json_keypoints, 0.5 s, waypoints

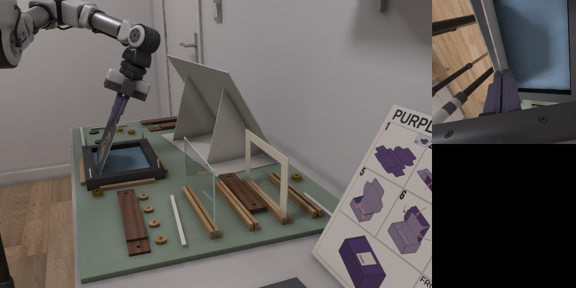R 493 53 152, -43 2 -90, 90 -4 -43, 0. Base. Camera 421 -1123 456, 27 91 -32, 95 -30 -4
{"arm": {"points": [544.9, 50.6, 259.7, 483.9, 53.2, 155.9, 502.1, 52.4, 147.1]}, "base": [0.0, 0.0, 0.000]}

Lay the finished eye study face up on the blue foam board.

{"arm": {"points": [537.5, 56.5, 256.7, 475.5, 56.0, 153.5, 493.8, 56.3, 144.5]}}
